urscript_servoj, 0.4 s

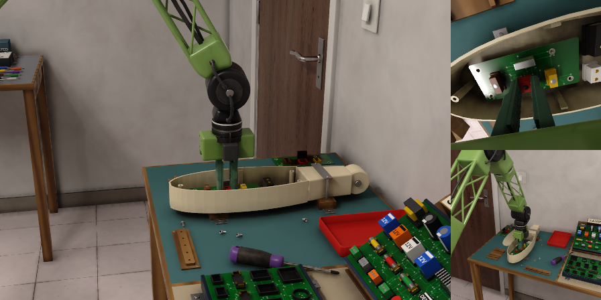R joints 4 41 109 2 30 84, 819 -50 846, 0 2 -100, 100 1 0, 16. Torso joints 594. Base. Camera 583 -1248 1414, 18 92 -36, 98 -19 0
servoj([0.0707, 0.7213, 1.8944, 0.0330, 0.5289, 1.4601])
rq_move(215)
set_torso([0.594])
set_base([0.000, 0.000, 0.0000])

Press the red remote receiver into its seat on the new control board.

servoj([0.0706, 0.7196, 1.8959, 0.0332, 0.5275, 1.4599])
rq_move(187)
